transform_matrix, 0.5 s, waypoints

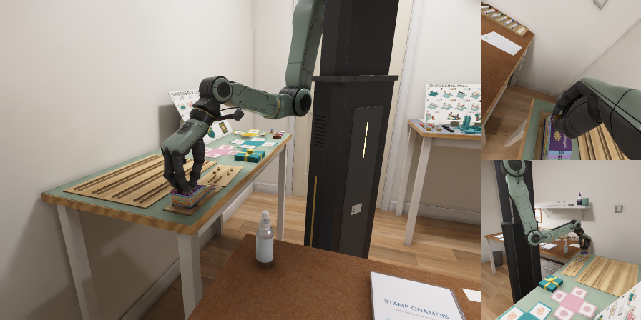R -58 520 73, 0 0 -100, -29 96 0, 4, tips 19 44 148, 31 67 150, 8 68 149, -13 51 67. Base. Camera -705 721 342, 84 -46 -30, -49 -87 -1
matrix: -0.957 -0.291 -0.003 -0.058 -0.291 0.957 0.001 0.520 0.003 0.002 -1.000 0.073; gripper: 0.004; thumb: 0.019 0.044 0.148; index: 0.031 0.067 0.150; middle: 0.008 0.068 0.149; ring: -0.013 0.051 0.067
base: 0.000 0.000 0.000

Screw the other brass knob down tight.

matrix: -0.957 0.291 0.002 -0.060 0.291 0.957 0.008 0.520 0.000 0.009 -1.000 0.073; gripper: 0.000; thumb: 0.021 0.052 0.146; index: 0.030 0.062 0.148; middle: 0.008 0.064 0.148; ring: -0.013 0.051 0.068
